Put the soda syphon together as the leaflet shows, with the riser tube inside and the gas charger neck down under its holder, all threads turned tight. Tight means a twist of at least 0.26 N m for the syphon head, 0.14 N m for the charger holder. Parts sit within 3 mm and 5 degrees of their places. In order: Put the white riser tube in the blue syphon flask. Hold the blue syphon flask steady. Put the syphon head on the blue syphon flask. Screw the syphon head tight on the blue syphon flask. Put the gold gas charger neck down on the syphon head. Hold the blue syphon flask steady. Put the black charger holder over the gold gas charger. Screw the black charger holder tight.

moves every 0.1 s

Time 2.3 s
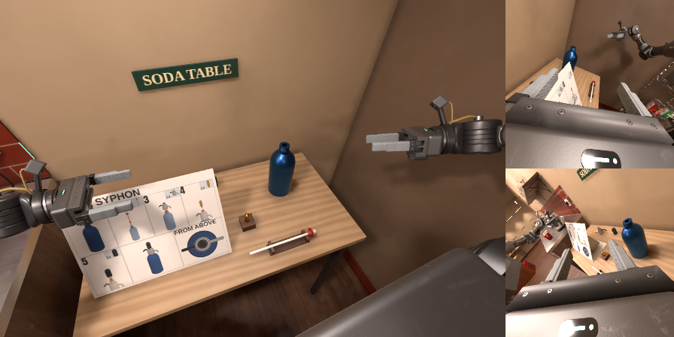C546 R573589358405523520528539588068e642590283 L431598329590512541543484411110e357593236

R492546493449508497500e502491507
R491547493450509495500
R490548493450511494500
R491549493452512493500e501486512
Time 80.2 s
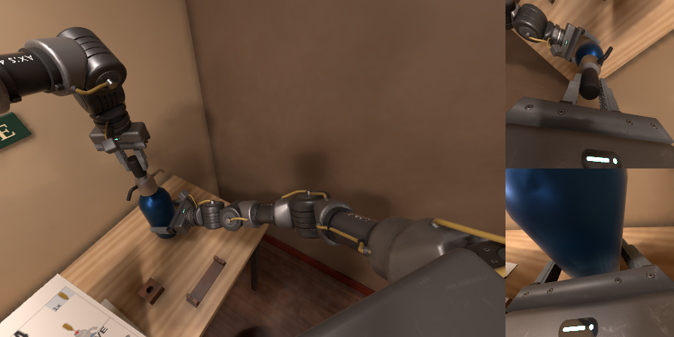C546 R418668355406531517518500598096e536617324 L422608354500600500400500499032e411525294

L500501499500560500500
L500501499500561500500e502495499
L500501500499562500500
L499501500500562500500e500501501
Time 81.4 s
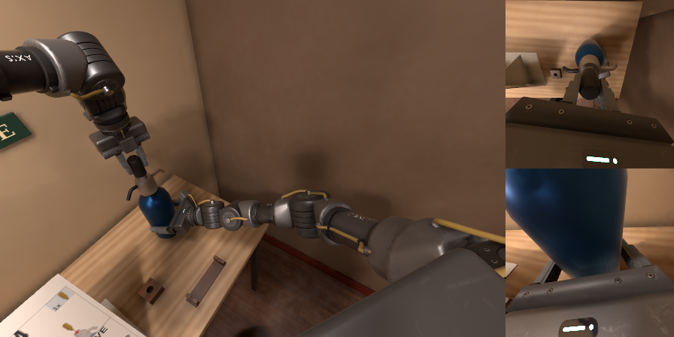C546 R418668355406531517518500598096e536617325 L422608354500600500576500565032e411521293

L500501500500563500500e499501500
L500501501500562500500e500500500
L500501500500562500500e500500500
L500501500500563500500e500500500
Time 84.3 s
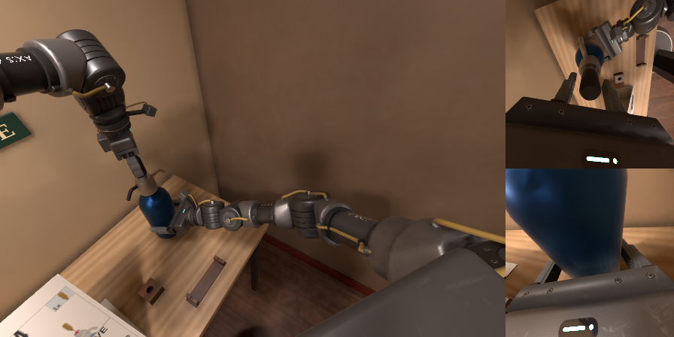C546 R418667355406530517518500598096e537617325 L422608354501600500560500420048e411524293

L500500500500437500500e496510502
L500500499500438500500e498503501
L500499500500438500500e500498499
L500500499500438500500e501498500
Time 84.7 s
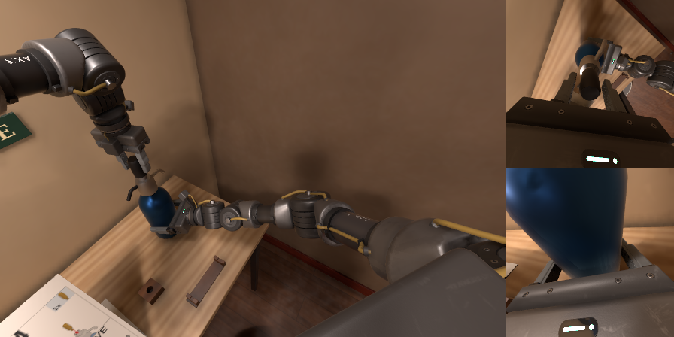C546 R418668355406531517518500598096e537617324 L422608354500600500598500480048e410526294

L500500500500437500500e500500500
L500500500500437500500e501500501
L500500500500438500500e502499501
L500500500500438500500
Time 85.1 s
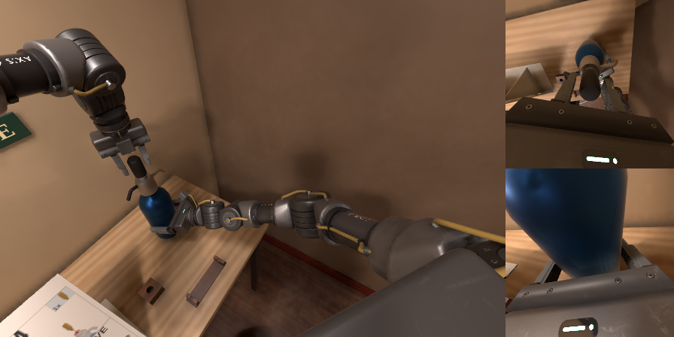C546 R418668355406531517518500598096e537617325 L422608354500600500575500566048e410526294

L500499500500437500500e502500501
L500500499500437500500e501500501
L500500499500437501500e502498500
L501500499500437500500e501500501
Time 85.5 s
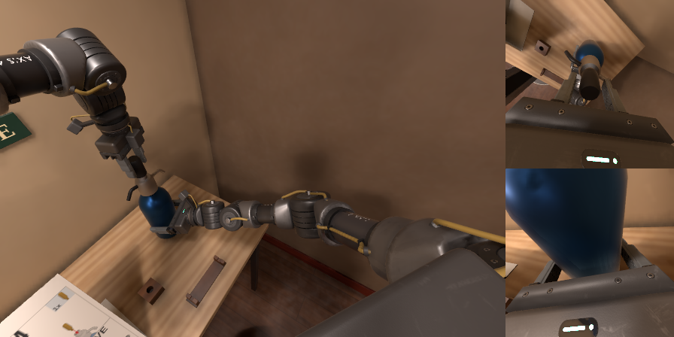C546 R418668355406530517518500598096e537617324 L422608354500600500512500599048e410526294

L500500500500437500500e502500501
L500500500500437500500e502499500
L500500500500437500500e501500500
L500500500500437500500e501500500
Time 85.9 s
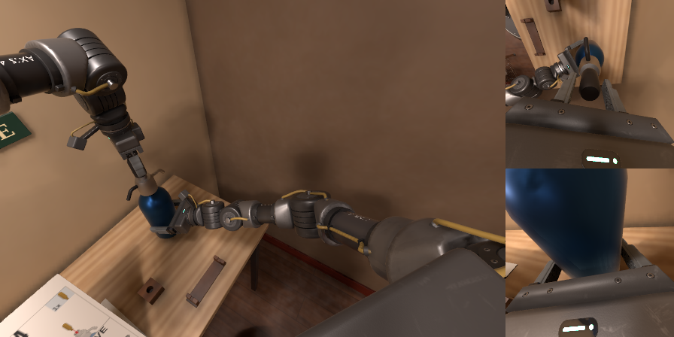C546 R418667355406531517518500598096e537617325 L422608354499600500427500568048e410526294

L500499500500438500500e500500500
L500500500500438500500e501499500
L500500500500437500500e499500499
L500500500500447500500e499500499
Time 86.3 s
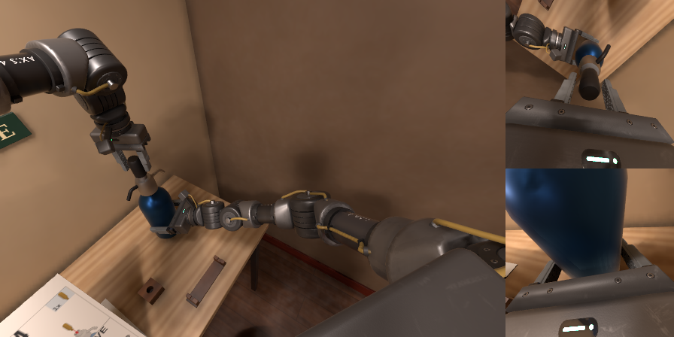C546 R418668355406531517518500598096e537617324 L422608354500600500400500493048e411526294

L500499500500464500500
L500500499500481500460
L501500499500493500460
L500500500500498500460
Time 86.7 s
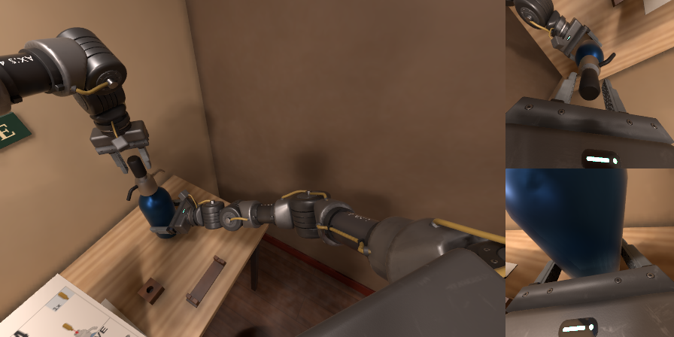C546 R418668355406531517518500598096e537617325 L422608354500600500405500469048e410526294

hold
L500500500
hold
hold
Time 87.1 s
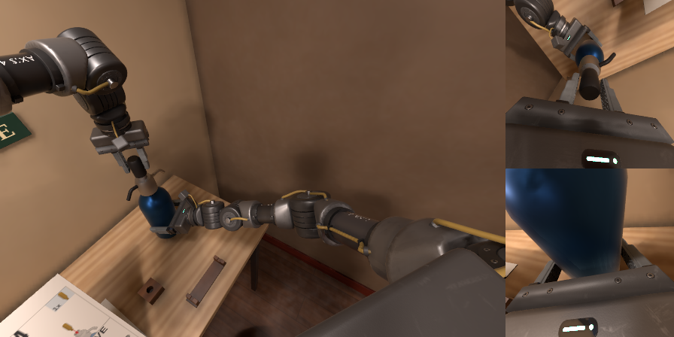C546 R418668355406531517518500598096e537617324 L422608354500600499405500468033e411527294

L500500500500500500462
hold
hold
L500500500500507500500
L500500500500520500500
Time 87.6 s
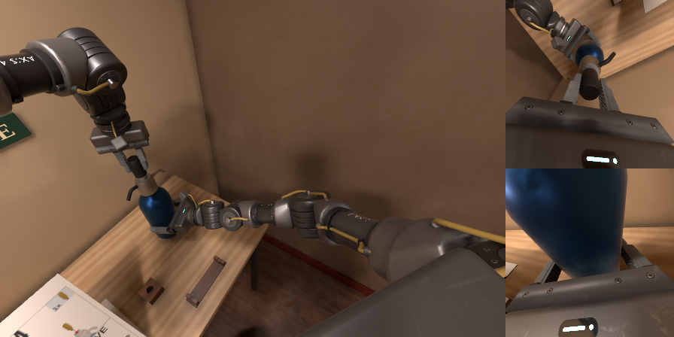C546 R418668355406531517518500598096e537617325 L422608354500600499404500473032e411526294

L500500500500536500500
L500500500500550500500
L500500500500557500500
L500500500500561500500
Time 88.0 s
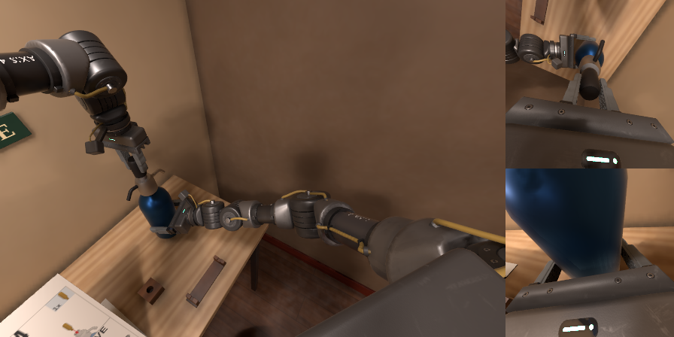C546 R418668355406531517518500598096e536617325 L422608354500600500404500528032e411523293

L500500500500562500500e501495499
L500500500500563500500
L500501500500562500500e499501500
L500501500500562500500e499502500
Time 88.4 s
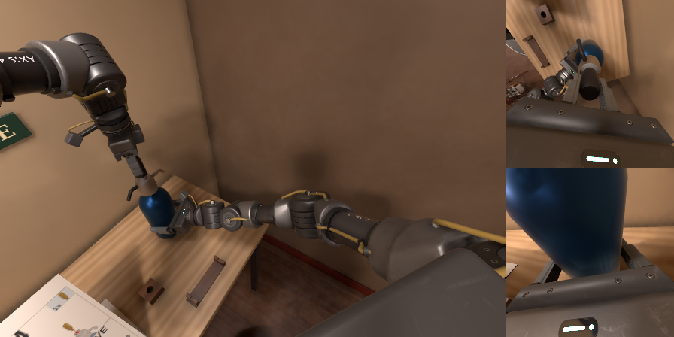C546 R418668355406531517518500598096e536617325 L422608354499600500464500593032e412521293

L500501500500562500500e499503501
L500501500500562500500e500499500
L500501500500561500500e500499500
L500501500500561500500e499500500
